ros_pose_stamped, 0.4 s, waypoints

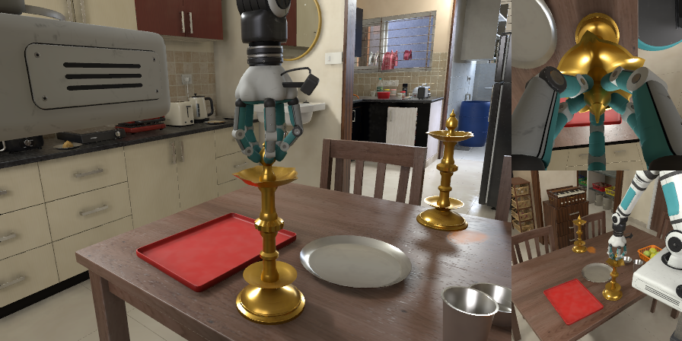R 442 -71 299, 0 0 -100, -27 96 0, 25, tips 0 -20 146, 20 -6 146, 13 17 146, -12 17 146, -19 -6 146. Base. Camera -119 -356 430, 85 47 -25, 48 -88 -3
pose: {position: {x: 0.4415, y: -0.0712, z: 0.2994}, orientation: {x: -0.137, y: 0.991, z: -0.001, w: 0.002}}
gripper: {position: 0.0249}
thumb: {thumb_x: 0.0000, thumb_y: -0.0198, thumb_z: 0.1459}
index: {index_x: 0.0199, index_y: -0.0062, index_z: 0.1457}
middle: {middle_x: 0.0125, middle_y: 0.0169, middle_z: 0.1460}
ring: {ring_x: -0.0118, ring_y: 0.0168, ring_z: 0.1457}
little: {little_x: -0.0189, little_y: -0.0063, little_z: 0.1460}
base: {forward: 0.0000, left: 0.0000, turn_left: 0.000}

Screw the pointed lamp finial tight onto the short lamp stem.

pose: {position: {x: 0.4413, y: -0.0715, z: 0.2995}, orientation: {x: 0.280, y: 0.960, z: -0.002, w: 0.001}}
gripper: {position: 0.0103}
thumb: {thumb_x: 0.0000, thumb_y: -0.0113, thumb_z: 0.1415}
index: {index_x: 0.0103, index_y: -0.0025, index_z: 0.1401}
middle: {middle_x: 0.0057, middle_y: 0.0058, middle_z: 0.1393}
ring: {ring_x: -0.0052, ring_y: 0.0085, ring_z: 0.1401}
little: {little_x: -0.0109, little_y: -0.0052, little_z: 0.1425}
